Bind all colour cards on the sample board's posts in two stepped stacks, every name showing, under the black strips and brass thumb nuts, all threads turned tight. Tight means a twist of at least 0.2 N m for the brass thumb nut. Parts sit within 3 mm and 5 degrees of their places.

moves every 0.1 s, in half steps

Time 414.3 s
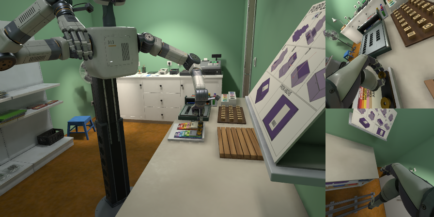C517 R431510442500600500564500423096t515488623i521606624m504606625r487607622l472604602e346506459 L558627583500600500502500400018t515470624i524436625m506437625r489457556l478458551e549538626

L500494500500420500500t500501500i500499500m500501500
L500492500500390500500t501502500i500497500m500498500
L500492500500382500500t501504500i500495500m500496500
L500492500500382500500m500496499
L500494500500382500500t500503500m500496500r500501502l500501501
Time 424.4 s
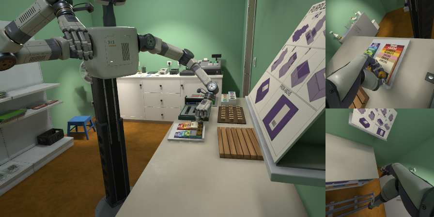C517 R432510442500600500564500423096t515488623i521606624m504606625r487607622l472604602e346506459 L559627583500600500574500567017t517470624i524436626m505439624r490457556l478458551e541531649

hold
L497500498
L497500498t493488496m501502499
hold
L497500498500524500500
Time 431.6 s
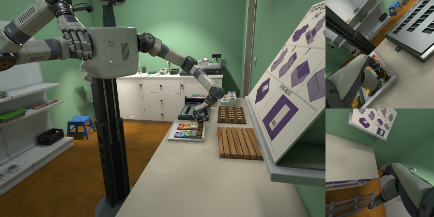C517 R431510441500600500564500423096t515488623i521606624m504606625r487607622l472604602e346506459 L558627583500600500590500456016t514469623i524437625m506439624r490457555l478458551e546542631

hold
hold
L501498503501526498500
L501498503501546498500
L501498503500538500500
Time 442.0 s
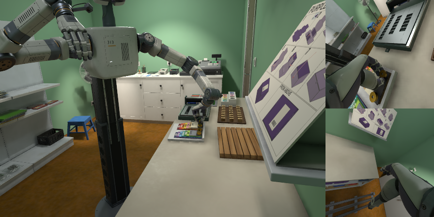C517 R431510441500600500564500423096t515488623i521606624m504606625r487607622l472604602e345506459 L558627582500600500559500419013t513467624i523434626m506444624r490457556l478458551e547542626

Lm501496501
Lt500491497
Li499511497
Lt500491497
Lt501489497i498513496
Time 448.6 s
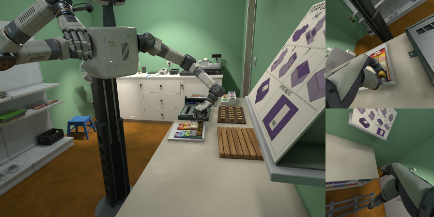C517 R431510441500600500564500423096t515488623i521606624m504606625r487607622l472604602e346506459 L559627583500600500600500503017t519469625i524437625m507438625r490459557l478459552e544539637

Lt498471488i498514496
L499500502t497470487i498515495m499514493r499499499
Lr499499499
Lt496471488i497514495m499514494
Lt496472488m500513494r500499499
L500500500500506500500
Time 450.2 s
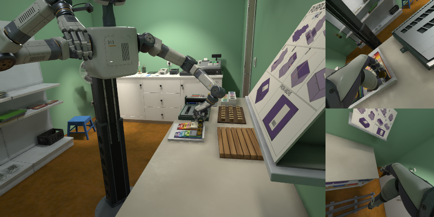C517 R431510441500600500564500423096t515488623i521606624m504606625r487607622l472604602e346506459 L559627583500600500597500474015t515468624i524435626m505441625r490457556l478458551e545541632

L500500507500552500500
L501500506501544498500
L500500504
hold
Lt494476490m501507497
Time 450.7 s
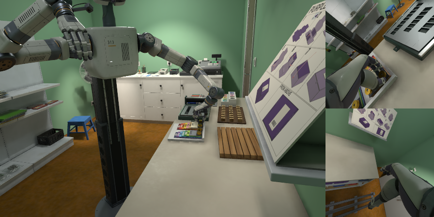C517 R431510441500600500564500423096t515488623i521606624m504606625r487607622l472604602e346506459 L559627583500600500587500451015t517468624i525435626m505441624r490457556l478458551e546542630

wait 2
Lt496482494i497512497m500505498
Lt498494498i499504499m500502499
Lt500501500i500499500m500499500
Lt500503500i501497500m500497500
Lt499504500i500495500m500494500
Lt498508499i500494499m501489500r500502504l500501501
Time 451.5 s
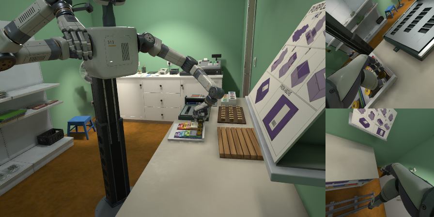C517 R431510442500600500564500423096t515488623i521606624m504606625r487607622l472604602e346506459 L558627583500600500587500451022t518472624i525432626m505438625r490457556l478458551e546542630

Lt497507500i499497500m501489501r500501504l501502505
Lt498504500i499499500m502493501r500502507l500501504
L499496497t499500500i499501500m501499500l500501503
L498476492r500500503l500500502
L495458478500496500500r500500502
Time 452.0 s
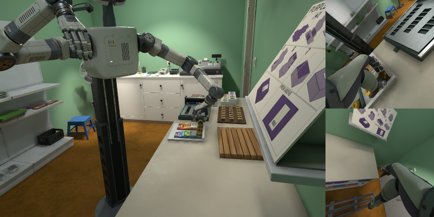C517 R431510442500600500564500423096t515488623i521606624m504606625r487607622l472604602e346506459 L558626583500600501587500451033t515477624i524429625m506429625r490460563l478460556e546541630

L488466438500474500500m500501500r500500502l500500502
L479488403500448500500r500500502
L481516414499434502500l500500502
L492532450500436500500r500500501
L497532482500458500500l501500501
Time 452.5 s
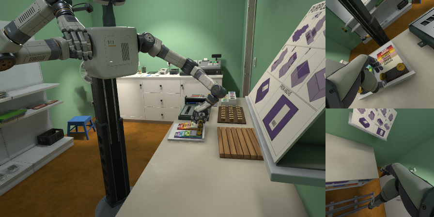C517 R431510441500600500564500423096t515488623i521606624m504606625r487607622l472604602e346506459 L555624566500600501599500490032t515477624i524430625m506430625r490459566l478460559e545545625

L498520499
L501508503
Ll500501501
hold
hold
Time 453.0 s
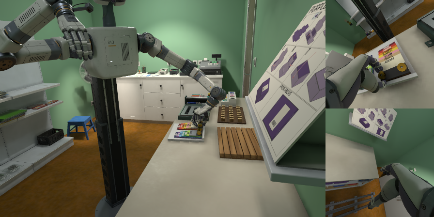C517 R431510442500600500564500423096t515488623i521606624m504606625r487607622l472604602e346506459 L555627566500600501600500497032t515477624i524430625m506430625r490460566l479461560e545547625

hold
Lt500490500i500510500m500510500
Lt500495499i500503499m500502499l501500499
Lt500498500i500504500m500503500l501500500
Lt500501500i500502500m500501500
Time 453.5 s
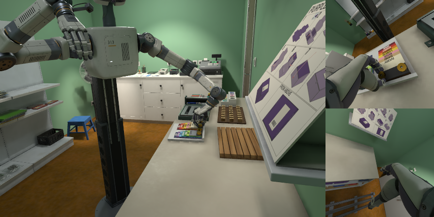C517 R431510442500600500564500423096t515488623i521606624m504606625r487607622l472604602e346506459 L555627566500600501600500497023t515472624i524434625m506434625r490460566l479461559e545547625

Lt501490498i499507499m500506499r500500498l500499499
Lt502480495i498511497m499510497r500500497l500500497
L500500500t502476492i498513496m499511496
Lt502478492r500500497l501500497
Lt503477492i498515496m500511496r500500497
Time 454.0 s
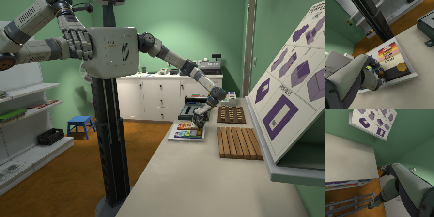C517 R431510442500600500564500423096t515488623i521606624m504606625r487607622l472604602e346506459 L555627566500600501600500497017t515469624i524436625m506438624r490460563l479461557e545547625

Ll501499498
L500500500500520500500i498514495r500500497l500500498
L500502500500558500500l500500498
L500502500500566500500
L502502501500538500500t500477491m500509496r500499498l500499498
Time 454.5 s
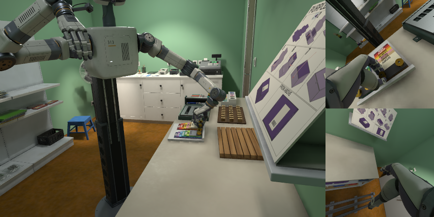C517 R431510442500600500564500423096t515488623i521606624m504606625r487607622l472604602e345506459 L555627565500600500595500468016t520469624i524436626m505440624r490460559l479461553e546547620

L501502503500512500500t497477491i498515495m500508496r500499498
hold
Lt494478491r500499498l500499499
hold
hold
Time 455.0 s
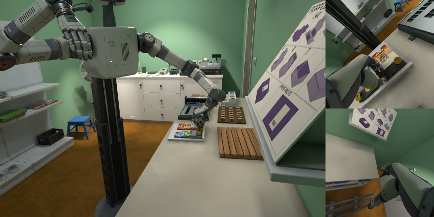C517 R431510442500600500564500423096t515488623i521606624m504606625r487607622l472604602e346506459 L555627565500600500593500463015t520468624i524437626m505440624r490458556l478459551e546547619

L501502503501526498500t494478491r499498499
L501502503500546500500
L501502503500538500500
Lt492478492l500499500
hold
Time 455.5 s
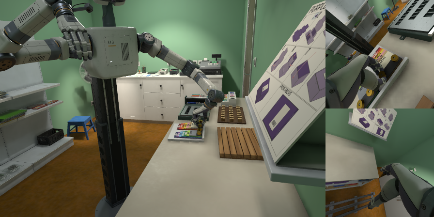C517 R431510441500600500564500423096t515488623i521606624m504606625r487607622l472604602e346506459 L555627565500600500582500443015t520468623i524436626m505440624r490457556l478458551e546547616

hold
L501502503501538498500
L501502503501568498500
L502500504503558499500t492477491m501507497
hold
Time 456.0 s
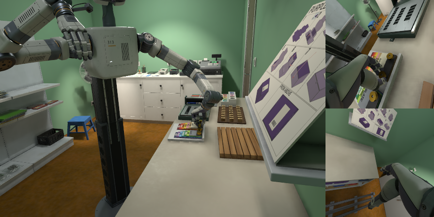C517 R431510441500600500564500423096t515488623i521606624m504606625r487607622l472604602e346506459 L554627565500600500561500421015t518469624i524437626m505440624r490457556l478458551e547547613

L502500504500506500500
hold
hold
hold
Lt491477491
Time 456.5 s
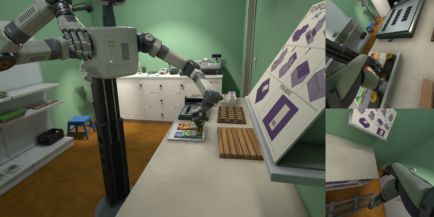C517 R431510441500600500564500423096t515488623i521606624m504606625r487607622l472604602e346506459 L554627565500600500559500420015t518469624i524437626m505440624r490457556l478458551e547547613

L502500504501520498500
L504500505500556500500
L504500505500564500500
L505500503501540498500
L505500503
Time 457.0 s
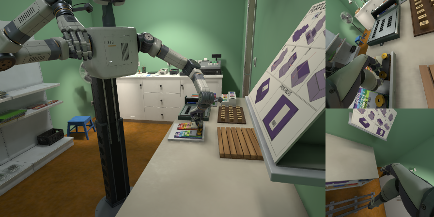C517 R431510441500600500564500423096t515488623i521606624m504606625r487607622l472604602e346506459 L554627565500600500530500405012t508466623i524437625m505442624r490457556l478458551e548546612

Lt502480493i497517494m501505498
Lt513486496i498514496m500506497
Lt513492499i498512497m500505499
Lt513494499i498510497m500503498
Lt510495499m500502499
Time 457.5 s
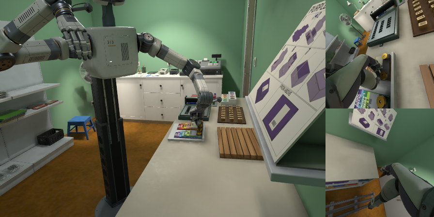C517 R431510442500600500564500423096t515488623i521606624m504606625r487607622l472604602e346506459 L553627566500600501529501404002t504458620i524438626m506445623r490457556l478458551e548546612

Lt509500501i498506498m500498500r500501502l501501501
Lt510510503i499498499m500491501r500503506l501502505
Lt509516504i500493500m501487502r500502509
Lt507516504i500493500m501488502r500501507
Lt510513503i500494500r500500504l500500502
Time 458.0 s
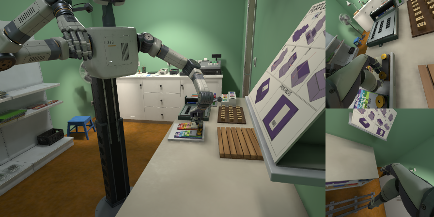C517 R431510442500600500564500423096t515488623i521606624m504606625r487607622l472604602e346506459 L555627566501600501529500404025t510473624i524432626m506433625r490459564l478460556e548546612

Lt506506501i500498500r500500502l500500502
Lt504501500
Lt501498500l500500502
hold
hold
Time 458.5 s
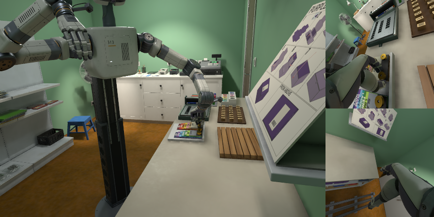C517 R431510442500600500564500423096t515488623i521606624m504606625r487607622l472604602e346506459 L555627566501600500529500404031t516476625i524430626m507430625r490459566l478460559e548546612

Ll501501501
hold
hold
L500500500500492500500
L500498500500458500500
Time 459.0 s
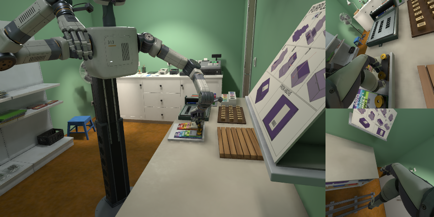C517 R431510442500600500564500423096t515488623i521606624m504606625r487607622l472604602e346506459 L555627566501600500531500405031t515476625i524430626m507430625r490459566l479461560e548546612

L500494500500418500500
L502492501500398500500
L502494501500394500500
L502500501498394499500
L500504500498392499500
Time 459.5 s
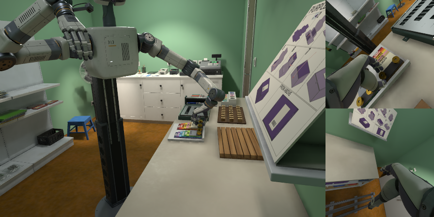C517 R431510442500600500564500423096t515488623i521606624m504606625r487607622l472604602e345506459 L555626566501600501591500459031t515476625i524430626m507430625r490459566l479461560e546547619

L500506500499390502500
L500506500499398502500e480496568
L502504501500436500500
L501502503498474499500
hold
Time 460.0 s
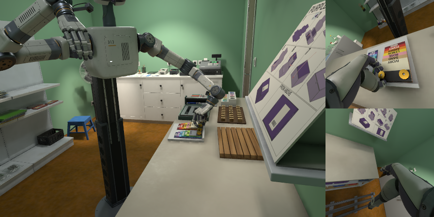C517 R431510442500600500564500423096t515488623i521606624m504606625r487607622l472604602e345506459 L555627566500600501597500526031t515476625i524430626m507430625r490459566l479461560e543546631

hold
hold
Lt500495500i500506500m500510500
hold
L500500500t500495500i500506500m500506500
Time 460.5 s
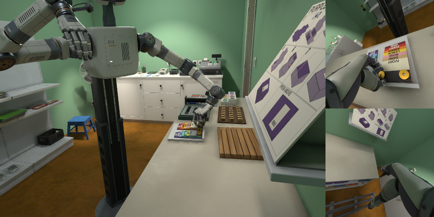C517 R431510442500600500564500423096t515488623i521606624m504606625r487607622l472604602e345506459 L555627566500600500597500526022t515472625i524435626m507436626r490459566l479461560e543546631

Lt500495500i500506500m500500499
Lt500494498i499503499m499505498
Lt501484495i499508497m499510496r500500498l500500498
Lt501480493i498510496m499512495r500500497l501500497
Lt502481494m500510496
Lt502481494i498510497m500511496r500500497l501499497
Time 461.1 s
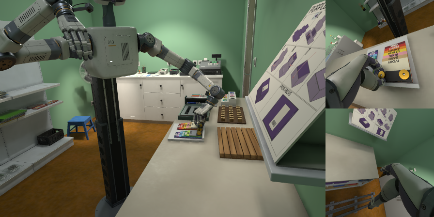C517 R431510442500600500564500423096t515488623i521606624m504606625r487607622l472604602e345506459 L555627566500600500597500525017t515470624i524437625m506438625r490460563l479461557e543546631

Lt503481494r500500497
L500500500500516500500l500500498
L500500500500546500500t503479493i498511496r500500497l500500498
L500500500500554500500m499511495l500500498
L502500501502532501500t501477492i499512496m499511495r500499497l500499498
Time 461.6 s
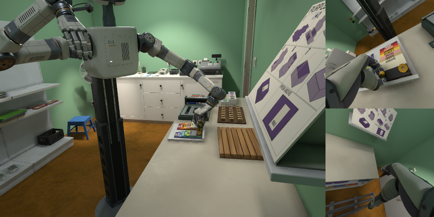C517 R431510442500600500564500423096t515488623i521606624m504606625r487607622l472604602e345506459 L555627565500600500600500502016t518470624i523436625m506440625r490460559l479460553e544547626

Lt499475490i498515495m499511495l500499498
Lt498474490i498516495m499511495r500499498
Lm500511495r500499498l500499499
Lt497474490l500499499
Lr500499499
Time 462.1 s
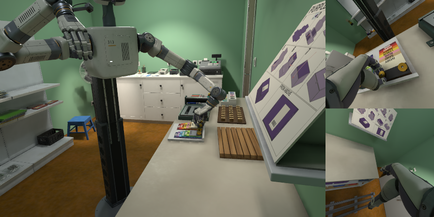C517 R431510442500600500564500423096t515488623i521606624m504606625r487607622l472604602e345506459 L555627565499600500600501498016t518469624i523436626m506440625r490458556l478458551e544547625

L501500503501506498500t497476490r499498499
L500500504501532498500t496477491i499515495m499510496
L500500504500554500500
L501500506500544500500t496478492m500508497
L501500503i497514495m501508496
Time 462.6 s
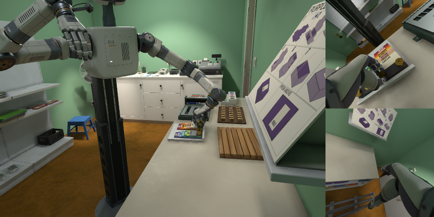C517 R431510441500600500564500423096t515488623i521606624m504606625r487607622l472604602e345506459 L555627565500600500596500471015t519468624i525437626m505442625r489457556l478458551e545548620

Lt494479492i497513495
hold
Lt493480493m500506497
Lm500507497
Lt493479492i497514496
L500500504500516500500i497514495
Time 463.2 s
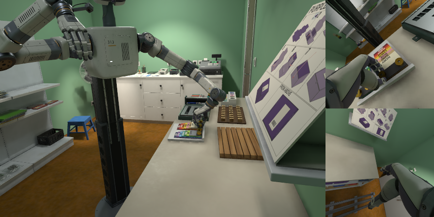C517 R431510441500600500564500423096t515488623i521606624m504606625r487607622l472604602e345506459 L555627565500600500596500471015t518468624i524436625m505441625r489457556l478458551e545548620

L500500504500542500500
L500500504503548499500
L500500504503530499500t492478491i498516495
L501500506t490477491
Lt496477491i497518494m501506497
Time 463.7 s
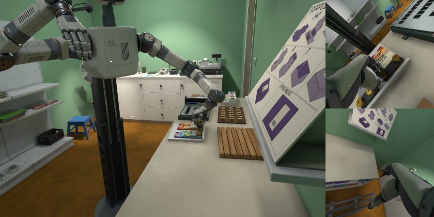C517 R431510441500600500564500423096t515488623i521606624m504606625r487607622l472604602e345506459 L554627565500600500586500448011t510466623i524436626m505444624r489457556l478458551e546548616

Lt502480493i497518494m501505498
Lt503482494
Lt503483495i498517495m501504499
Lt502487496i498511497m500502499
Lt500495499i499503499m500501500
Lt499501500i499499500m500499500
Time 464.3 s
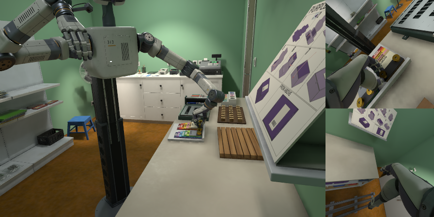C517 R431510441500600500564500423096t515488623i521606624m504606625r487607622l472604602e345506459 L554627565500600500585500448013t511467624i525435626m506445625r489457556l478458551e546548616

Lt499503500i500497500m500496500
Lt499504499i500495499m500494499
Lt502511500i499491499m500485500r500502504l500502504
Lt503508500i499494499m501482500l500501503
Lt504505501i499498500m501484500r500502507l501502506
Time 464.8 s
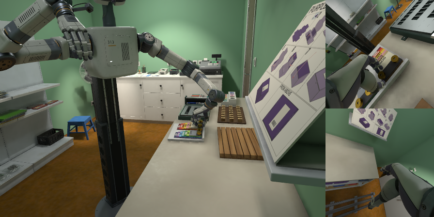C517 R431510442500600500564500423096t515488623i521606624m504606625r487607622l472604602e345506459 L555627566500600501585500448035t512477623i524427625m506428624r490459559l478459554e546548616

Lt503501501m501496501r500500504l501500503
Li500502501m500502501r500500504l500500503
Li500501500l500500502
L500496500m500503500r500500502
L500492500r500500502
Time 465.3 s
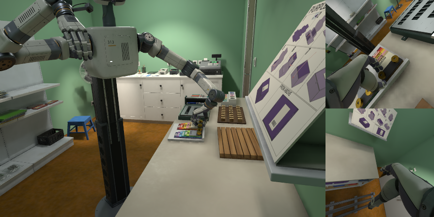C517 R431510441500600500564500423096t515488623i521606624m504606625r487607622l472604602e345506459 L555627566500600501585500448034t515478624i524428625m506428625r490459564l478460558e546548617

L500490500l501500501
L500490500r500501501
Ll501501501
hold
hold
L500508500t500489500i500511500m500511500
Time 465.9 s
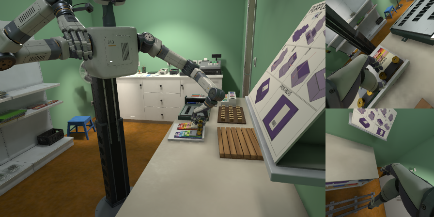C517 R431510442500600500564500423096t515488623i521606624m504606625r487607622l472604602e345506459 L555625566500600501585500448034t515478624i524428625m506429625r490460566l479461559e546547617

L500512500
L500512500t500497500i500501500m500501500
L500506500t501490497i499503499m500503498r500500499l500500499
Lt503481493i499508497m499508496r500500497l500500497
Lt503475491i498512496m499512495l501500497
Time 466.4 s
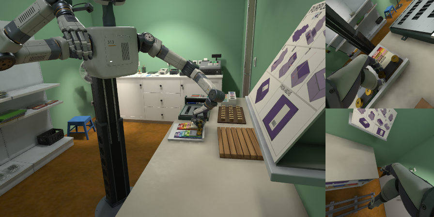C517 R431510442500600500564500423096t515488623i521606624m504606625r487607622l472604602e345506459 L555627565500600500585500448018t514469624i524436625m506436625r490460565l479461558e546548616

Lr500500497l501499497
L499500502500504500500i498512497m500511496r500500497l501499497
L499500502500532500500
L499500502500558500500t504476491m500510496r500500497l500500498
L499500502500548500500i499511496r500499497l500500498
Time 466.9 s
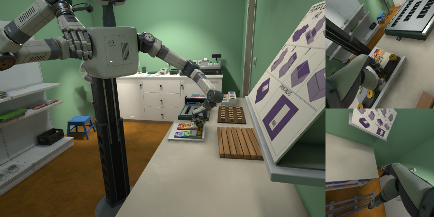C517 R431510442500600500564500423096t515488623i521606624m504606625r487607622l472604602e345506459 L555627565500600500573500432017t517469624i523436625m506439624r490460560l479460554e546548614

L501500503500520500500
Lt498476491i499513496m500507497r500499498l500499498
hold
hold
Lt496477491r500499499l500499499
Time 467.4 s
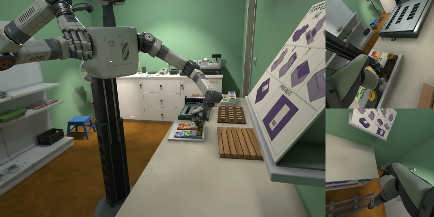C517 R431510442500600500564500423096t515488623i521606624m504606625r487607622l472604602e345506459 L554627565500600500567500425016t519468624i524435625m506439624r490459557l478459552e547547614

hold
L502500504500516500500
L502500504500544500500t496477491r500499499
L502500504501550498500
L504500505501530498500
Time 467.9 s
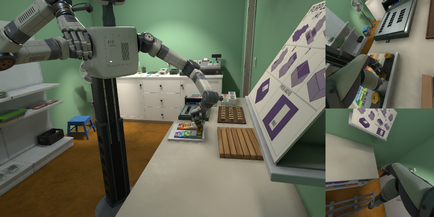C517 R431510441500600500564500423096t515488623i521606624m504606625r487607622l472604602e345506459 L554627565500600500549500413016t518468624i524435626m505440624r490458556l478458551e547547612

L504500505
L506500506500502500500t494477491i498514495
hold
Lt493478491
hold
Lt496483494i498510497m501504498
Lt498494498i499503499m500501499
Lt500501500i500499500m500499500
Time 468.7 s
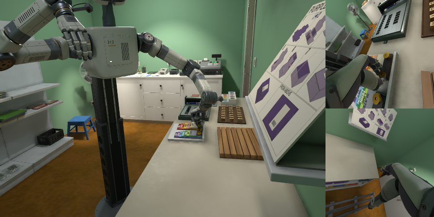C517 R431510441500600500564500423096t515488623i521606624m504606625r487607622l472604602e345506459 L554627565500600500545500411016t519468624i525435625m505440624r490457556l478458551e547547612

L504500505t500503500i500497500m500497500
Lt500505500i500495500m500495500
Lt498508500i500494500m501490501r500500503l500501504
Lt497507500i499496500m501489501r500501504l500501503
Lt497504500m501494501r500502507l501502506
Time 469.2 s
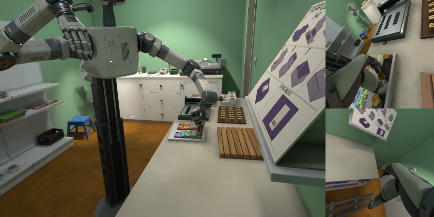C517 R431510442500600500564500423096t515488623i521606624m504606625r487607622l472604602e345506459 L555627566500600500545500411033t517477624i524429625m506430625r490458559l478459553e547547613

Lr500501504l500501503
Lr499499503l500500503
Lm500501500r500500502l500500502
L500496500r500500502
L500492500
